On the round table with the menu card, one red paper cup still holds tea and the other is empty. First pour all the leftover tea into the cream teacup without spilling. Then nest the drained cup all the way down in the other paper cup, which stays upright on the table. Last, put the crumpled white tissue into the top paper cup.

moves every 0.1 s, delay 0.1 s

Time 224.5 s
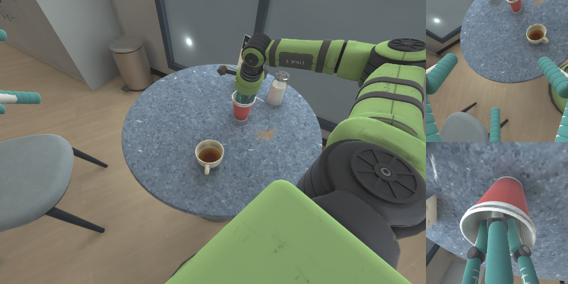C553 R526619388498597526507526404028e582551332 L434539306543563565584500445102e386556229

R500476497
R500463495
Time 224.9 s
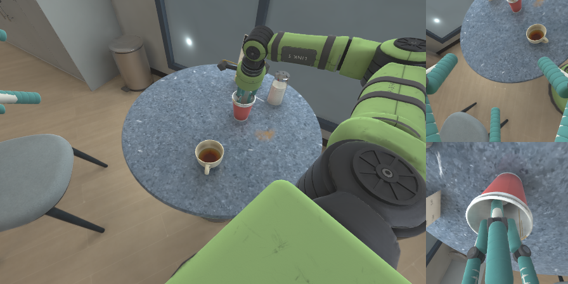C553 R526611387498597526507526404028e584550330 L434539306543563565584500445102e386556229

R501474496
hold
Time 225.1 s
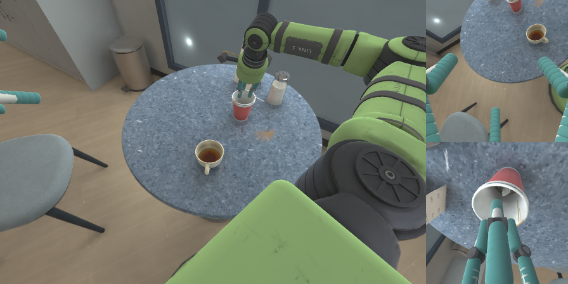C553 R526605386498597526507526404028e584549330 L434539306543563565584500445102e386556229

hold
R500499500
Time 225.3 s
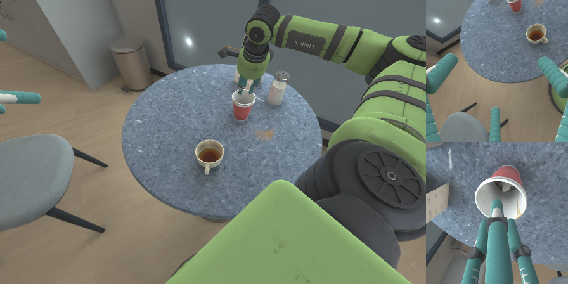C553 R527603386498597526507526404028e584549330 L434539306543563565584500445102e386556230

hold
hold
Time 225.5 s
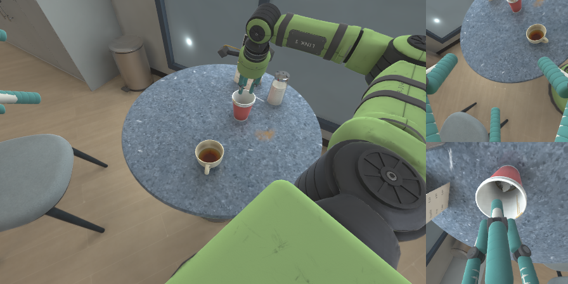C553 R527603386498597526507526404028e584549330 L434539306543563565584500445102e386556229

R500495499502500500540
R500490497505500500540
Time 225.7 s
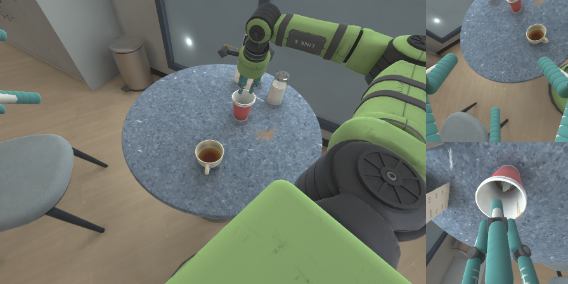C553 R527603386498597526507526404028e584549330 L434539306543563565584500445102e386556229

R501481492509500501540
R501473486514500501540
